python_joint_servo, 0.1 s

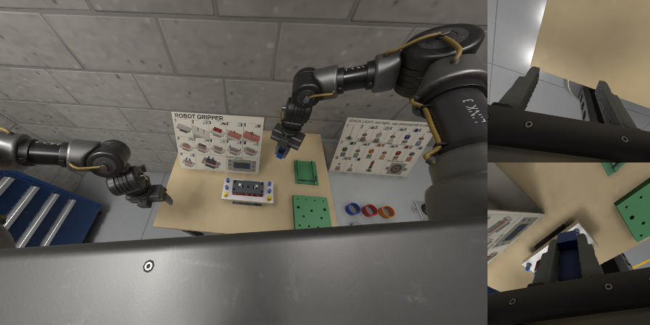R joints 94 25 -118 101 -62 6 20, 490 -182 225, -10 7 -99, -57 -82 0, 24. L joints 81 49 -122 127 -60 -27 -17, 337 317 150, 0 0 -100, 0 -100 0, 76. Torso joints 915. Base. Camera 120 -4 795, 51 -3 -86, -6 -100 0
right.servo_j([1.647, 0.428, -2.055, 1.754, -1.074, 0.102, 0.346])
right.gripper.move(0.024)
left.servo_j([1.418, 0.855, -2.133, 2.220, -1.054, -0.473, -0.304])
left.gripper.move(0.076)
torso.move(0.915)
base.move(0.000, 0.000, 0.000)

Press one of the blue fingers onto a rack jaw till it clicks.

right.servo_j([1.643, 0.428, -2.051, 1.759, -1.074, 0.097, 0.372])
right.gripper.move(0.000)
base.move(0.000, 0.000, -0.001)
